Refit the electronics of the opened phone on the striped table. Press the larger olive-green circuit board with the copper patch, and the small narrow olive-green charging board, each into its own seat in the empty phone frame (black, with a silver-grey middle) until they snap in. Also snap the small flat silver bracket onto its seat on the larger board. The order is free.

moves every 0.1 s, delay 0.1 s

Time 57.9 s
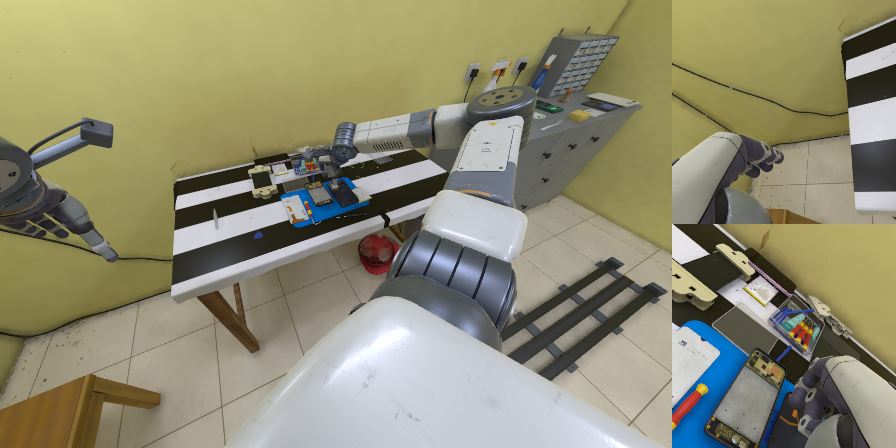C546 R490612413500600500460500592029t516517607i516577607m506544574r490540566l478539560e568536350 L396567311500600500582500442096t515512623i521394624m504394625r487393622l472396602e382537222

hold
hold
hold
hold
hold
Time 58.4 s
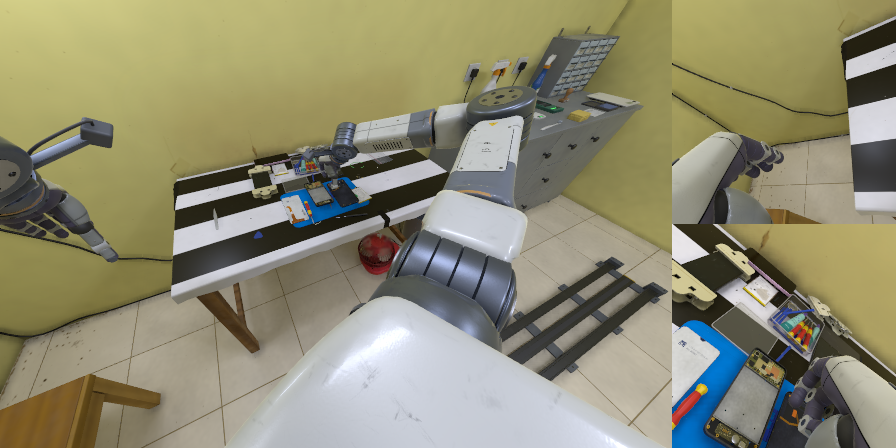C546 R490612413501600500460500592029t516517607i516577607m506544574r490540566l478539560e568536350 L396567311500600500582500442096t515512623i521394624m504394625r487393622l472396602e382537222

done
